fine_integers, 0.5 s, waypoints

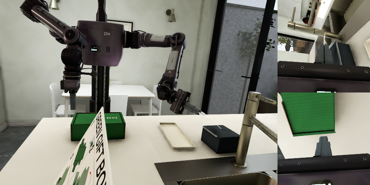R 547 -107 142, 0 0 -100, 100 1 0, 0. L 648 417 155, 87 45 -20, -7 -28 -96, 0. Base. Camera 1302 9 388, -95 21 -22, 20 98 7
54717,-10703,14225,-22085,-22337,-39,0,64848,41664,15479,-16941,7863,-9320,13,0,0,0

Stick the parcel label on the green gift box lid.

54709,-10743,14218,-22079,-22326,-41,22,60204,35915,15516,-14628,12805,-13074,1,-6,-2,-5
